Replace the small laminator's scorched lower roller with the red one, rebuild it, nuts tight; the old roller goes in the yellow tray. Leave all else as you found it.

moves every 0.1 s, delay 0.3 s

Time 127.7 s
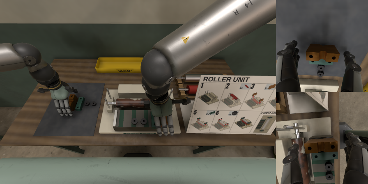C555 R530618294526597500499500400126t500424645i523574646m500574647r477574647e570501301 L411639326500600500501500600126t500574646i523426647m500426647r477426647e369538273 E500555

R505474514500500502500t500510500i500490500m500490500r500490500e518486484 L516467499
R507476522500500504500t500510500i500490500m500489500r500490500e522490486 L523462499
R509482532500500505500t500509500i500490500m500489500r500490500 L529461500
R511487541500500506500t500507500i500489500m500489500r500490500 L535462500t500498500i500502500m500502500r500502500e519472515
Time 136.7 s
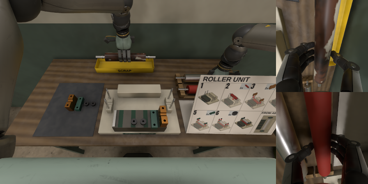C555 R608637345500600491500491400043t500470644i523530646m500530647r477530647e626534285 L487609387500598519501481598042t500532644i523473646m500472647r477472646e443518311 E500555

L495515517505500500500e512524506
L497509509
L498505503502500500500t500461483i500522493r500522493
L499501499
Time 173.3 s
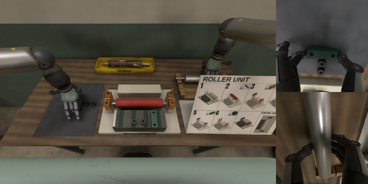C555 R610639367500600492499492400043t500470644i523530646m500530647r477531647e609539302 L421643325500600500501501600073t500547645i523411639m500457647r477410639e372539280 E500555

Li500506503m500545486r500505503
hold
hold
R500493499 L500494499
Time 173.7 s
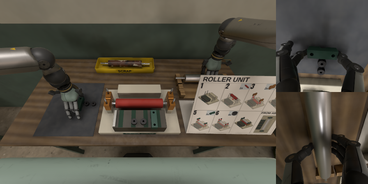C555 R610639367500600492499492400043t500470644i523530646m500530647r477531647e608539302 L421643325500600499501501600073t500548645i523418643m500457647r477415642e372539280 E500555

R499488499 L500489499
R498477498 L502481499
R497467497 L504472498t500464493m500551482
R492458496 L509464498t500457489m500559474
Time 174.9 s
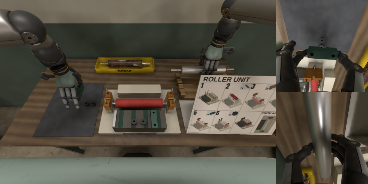C556 R595617364501600493499493400043t500470644i523530647m500530647r477531647e609525297 L433613325500600500501500600073t500548645i523422645m500457646r477419644e377522279 E500555

R447485487501500500500e481489507 L539474491e529471507
R448485487502500500500e480491508 L539480489e528477508
R448485487e475485506 L538483489e526484510
R449486487501500501500e472485506 L531487491e521490509
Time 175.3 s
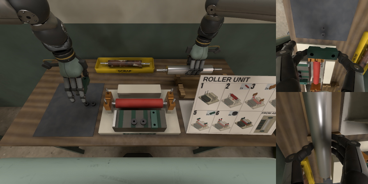C555 R572613359501600495500495400043t500470644i523530647m500530647r477531647e605520298 L447598323500600500501500600073t500548645i523422645m500457646r477419644e388508281 E500555

R448485487e472490508 L524490492e517493508
R448485486501500500500e472494509 L516493494e511496506
R450485485502500500500e472494507 L508496496e506499504
R451487481e471489503 L503498498e503500502
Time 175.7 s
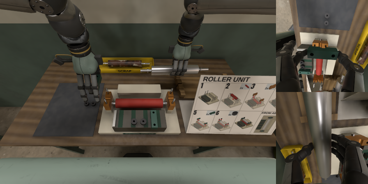C555 R550608355501600497499497400043t500470644i523530647m500530647r477531647e595515301 L462590319499600499501501600073t500548645i523422645m500457646r477419644e399500284 E500555

R454487476501500501500t500538483m500475492r500475492e471485500 L501498498
R460488469e479488498
R466490463501500500500e485493499
R474493459e491495499
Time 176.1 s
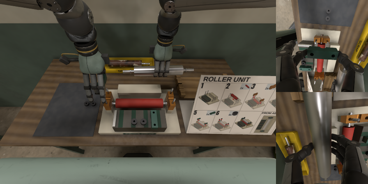C556 R527604349501600499499499400043t500470644i523530647m500530647r477531647e584511303 L468589318499600499501501600073t500548645i523422645m500457646r477419644e402499285 E500555

R479494457e494496499
R485498461e496499500
R489503467e496501502
R493509477e497505504
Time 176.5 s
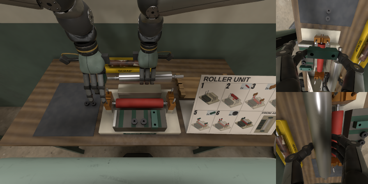C555 R512602334501600500499500400043t500470644i523530647m500530647r477531647e577507303 L468589318500600499501501600073t500548645i523422645m500457646r477419644e403498285 E500555

R496513484e497509506
R499516490e497511506
R500515495e497510506
R500511497e498508504
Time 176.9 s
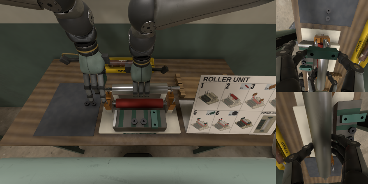C555 R506605320501600500499500400043t500470644i523530647m500530647r477531647e575508304 L468589318500600499501501600073t500548645i523422645m500457646r477419644e402499286 E500555

R500505498e499504502
R501500498e500502501
hold
hold
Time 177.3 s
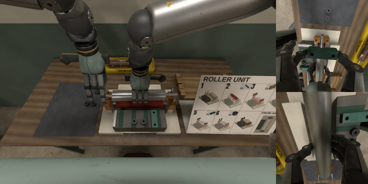C555 R505613318500600500499500400043t500470644i523530647m500530647r477531647e573512307 L468589318500600499501501600073t500548645i523422645m500457646r477419644e402499286 E500555

hold
hold
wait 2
L501499498
hold
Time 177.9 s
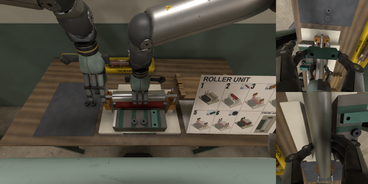C555 R505614318500600500499500400043t500470644i523530647m500530647r477531647e573513307 L468589318500600499501501600073t500548645i523422645m500457646r477419644e402499286 E500555

L501498498
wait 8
R504497499501500501500
R506499499
R506499499
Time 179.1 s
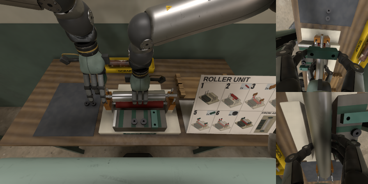C555 R505614318500600500499500400043t500470644i523530647m500530647r477531647e573513307 L468589318500600499501501600073t500548645i523422645m500457646r477419644e402499286 E500555

R504498499500500499500
R502499499500500498500
R500501498
R499501498500500499500
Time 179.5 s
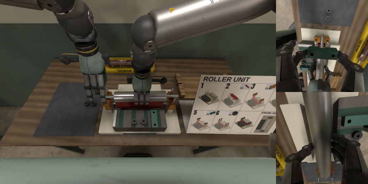C555 R507615318500600500499500400043t500470644i523530647m500530647r477531647e575514307 L468589318500600499501501600073t500548645i523422645m500457646r477419644e402499286 E500555

R500500499500500499500
R500498499
R499497498
R498497499
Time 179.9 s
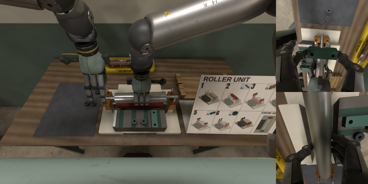C555 R507618318502600500499500400043t500470644i523530647m500530647r477531647e573515308 L468589318500600499501501600073t500548645i523422645m500457646r477419644e402499286 E500555

R497496499
R498497499500500501500
Rt500537484i500475492
R500498498500500502500
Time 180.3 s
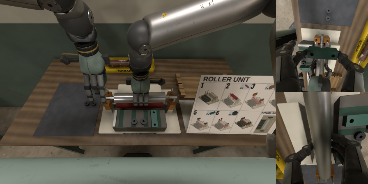C555 R506618318503600500499500400043t500470644i523530647m500530647r477530647e572515308 L468589318500600499501501600073t500548645i523422645m500457646r477419644e402499286 E500555

R500499498500500502500
R501500498500500502500
R501501498e501502500
R501501499500500501500e500501500
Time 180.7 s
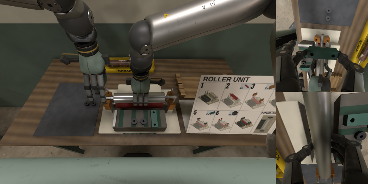C555 R506619318500600500499500400043t500470644i523530647m500530647r477530647e573516309 L468589318500600499501501600073t500548645i523422645m500457646r477419644e402499286 E500555

R502502499e501501500
hold
hold
R501500499
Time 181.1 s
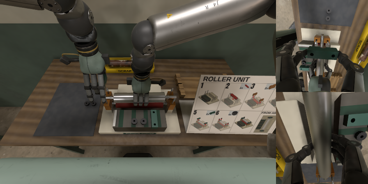C555 R506619319499600500500500400043t500470644i523530647m500530647r477530647e574516309 L468589318500600499501501600073t500548645i523422645m500457646r477419644e402499286 E500555

R501498498
R500494498
R500490498500500499500
R499485498
R499484498
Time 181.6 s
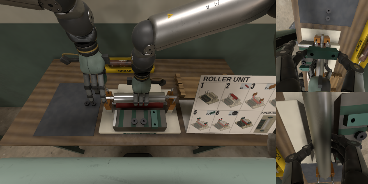C555 R506618318499600500499500400043t500470644i523530647m500530647r477530647e575516308 L468589318500600499501501600073t500548645i523422645m500457646r477419644e403499286 E500555

R499487498
R499491498500500500500
R500494499
hold
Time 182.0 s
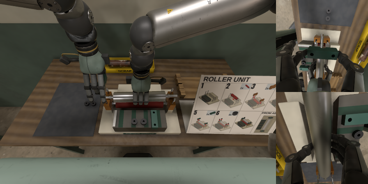C555 R506615318500600500499500400043t500469644i523530647m500530647r477530647e574513307 L468589318500600499501501600073t500548645i523422645m500457646r477419644e402499286 E500555

hold
hold
hold
hold
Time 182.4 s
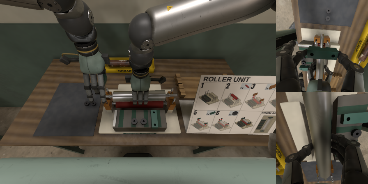C555 R505614318500600500499500400043t500469644i523530647m500530647r477530647e574513307 L468589318500600499501501600073t500548645i523422645m500457646r477419644e402499286 E500555

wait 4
R503496499
R505498499500500501500
R505499499500500500500
R503499499500500499500
R501499499500500498500
R500501498
